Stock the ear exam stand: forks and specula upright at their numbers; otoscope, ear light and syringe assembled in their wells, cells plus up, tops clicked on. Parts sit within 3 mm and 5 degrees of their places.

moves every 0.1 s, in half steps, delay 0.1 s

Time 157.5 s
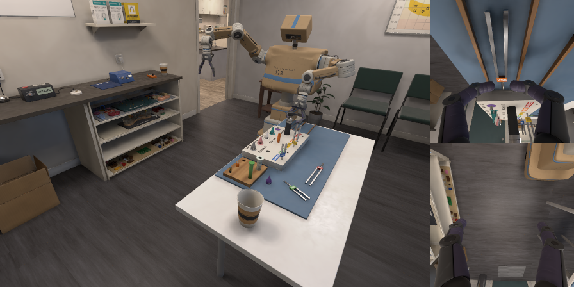C529 R488596703500600500580500440126t500426646i500574647e545522716 L632647586471588463579500439024t500520630i500480631e692561587

L497516497
L498528496
L499536498
L502530499
L501518502
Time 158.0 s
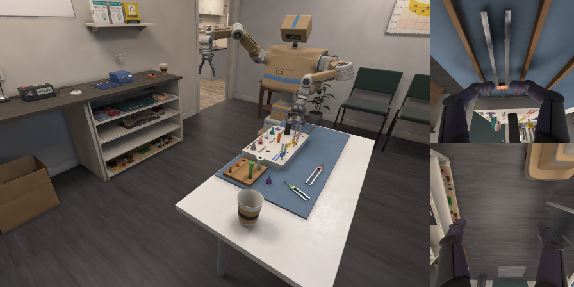C529 R488596703500600500580500440126t500426646i500574647e545522716 L631654585472588463579500439024t500520630i500480631e692566587

L503506501
hold
hold
Lt500494500i500505500
hold
Lt500495500i500505500
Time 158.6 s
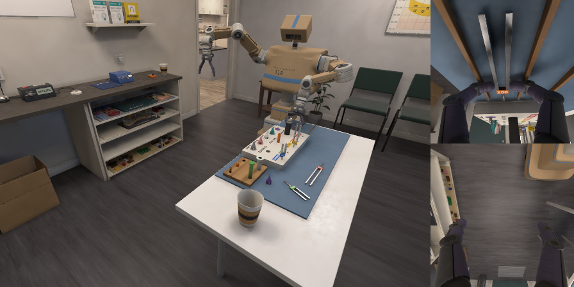C529 R488596703500600500580500440126t500426646i500574647e545522716 L631655585472588463579500439020t500518630i500481631e692567587

Lt500497498i500506497
Lt500491493i500516490
Lt500484489i500525483
Lt500482488i500527481
hold
Li500528481
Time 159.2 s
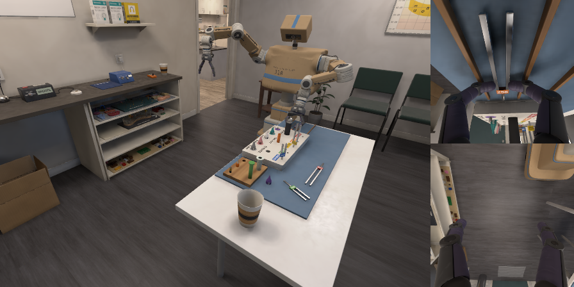C529 R488596703500600500580500440126t500426646i500574647e545522716 L631655585472588463579500439020t500518630i500482631e692567587

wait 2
L503486501
L502472499500504500500
L500452491497514497500e513462499
L501436482491526493500
L501440471483544490500
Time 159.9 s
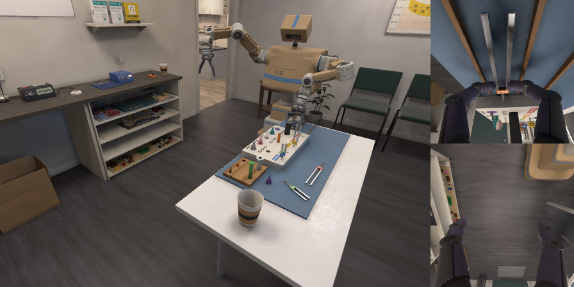C529 R488596703500600500580500440126t500426646i500574647e545521715 L631648584470588463575498434019t500518631i500482631e694560587

L503452462477560488500
L502466455473568488500
L504472453468572486500
L507478451465574485500
L509478450462574484500e555500502
